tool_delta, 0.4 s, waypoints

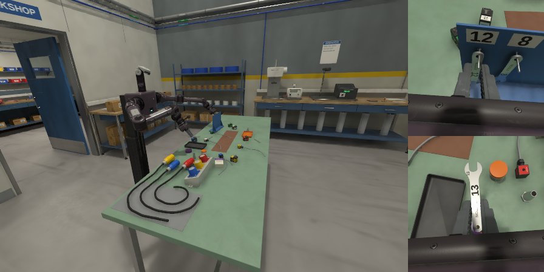R -125 500 1369, 57 82 -5, -9 0 -100, 13. L 157 518 2078, 68 65 -34, -45 0 -89, 13. Base. Camera 652, -1 35 94, 100 4 0

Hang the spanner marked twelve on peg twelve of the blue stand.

R500500500499500501487 L500501500500500501487 B500500500
